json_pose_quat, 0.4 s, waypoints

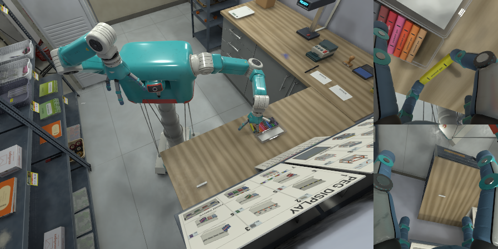R 352 -24 502, 0 0 -100, 0 100 0, 126, tips 0 -73 123, 72 0 123, 0 72 123, -72 0 123. L 233 568 52, 6 0 -100, 97 23 6, 56, tips 0 35 123, 80 0 120, 0 -35 123, -79 0 120. Base. Camera 873 300 1027, -55 -11 -83, -7 99 -8
{"right": {"position": [0.352, -0.024, 0.502], "rotation": [0.001, 0.000, -1.000, -0.001], "gripper": 0.126, "thumb": [0.000, -0.073, 0.123], "index": [0.072, 0.000, 0.123], "middle": [0.000, 0.072, 0.123], "ring": [-0.072, 0.000, 0.123]}, "left": {"position": [0.233, 0.568, 0.052], "rotation": [0.023, 0.621, 0.783, 0.020], "gripper": 0.056, "thumb": [0.000, 0.035, 0.123], "index": [0.080, 0.000, 0.120], "middle": [0.000, -0.035, 0.123], "ring": [-0.079, 0.000, 0.120]}, "base": [0.000, 0.000, 0.000]}

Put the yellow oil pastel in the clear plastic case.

{"right": {"position": [0.353, -0.024, 0.502]}, "left": {"position": [0.228, 0.592, 0.047], "rotation": [0.020, 0.516, 0.856, 0.030], "gripper": 0.041, "thumb": [0.000, 0.029, 0.122], "index": [0.079, 0.000, 0.121], "middle": [0.000, -0.026, 0.121], "ring": [-0.079, 0.000, 0.121]}}
